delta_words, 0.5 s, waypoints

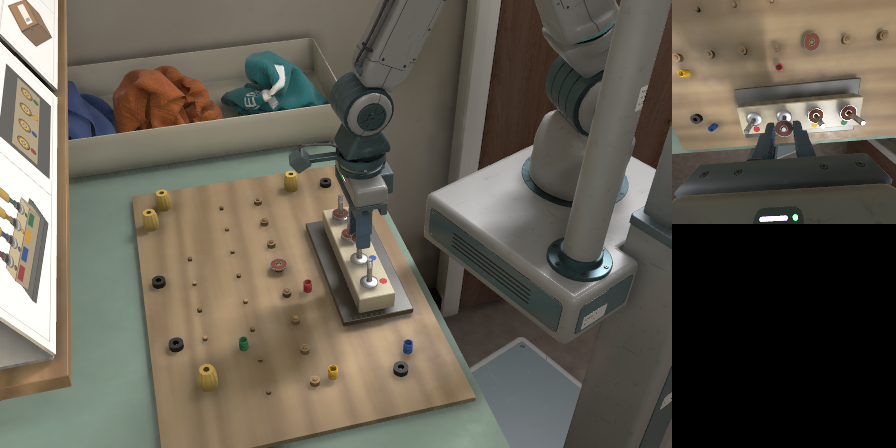R 36 762 915, 1 100 -1, -26 1 97, 25. Base. Camera 867, 0 63 78, 100 0 0

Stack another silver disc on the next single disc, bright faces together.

R left 1 down 34 tipaway 0 close 5 B500500500
